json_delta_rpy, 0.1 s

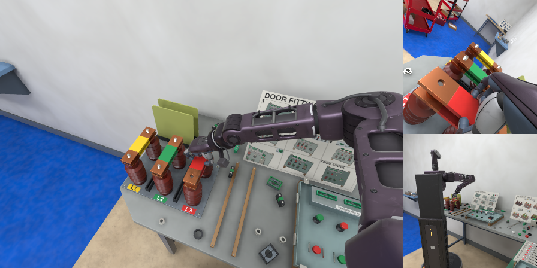R 479 -59 170, -3 1 -100, 49 87 -1, 22, tips 14 15 92, 14 62 92, 5 38 52, -9 36 47, -17 32 45. Base. Head -9 49. Camera 129 -14 714, 65 -10 -75, -15 -99 0

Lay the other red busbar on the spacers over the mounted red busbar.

{"arm": {"position": {"x": 0.0, "y": 0.0, "z": -1.3}, "grip": 0.09}}
